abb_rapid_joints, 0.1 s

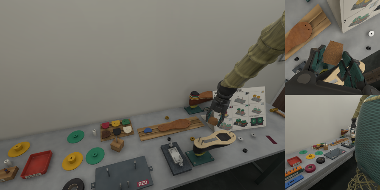R joints 140 15 -12 102 -5 -35 23, 719 -445 174, 1 0 -100, -61 -79 0, 52. Torso joints 688. Base. Camera 139 -2 737, 84 -1 -54, -2 -100 0
MoveAbsJ [139.8,15.0,-12.4,102.2,-5.2,-35.2,22.9], vmax, fine, tool0;
g_MoveTo 52.3;
Set_torso [688.0];
Set_base [0.0,0.0,0.0];

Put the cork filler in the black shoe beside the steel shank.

MoveAbsJ [141.9,13.5,-14.8,105.4,-1.8,-34.7,28.4], vmax, fine, tool0;
g_MoveTo 42.7;
Set_base [-0.3,0.0,0.0];
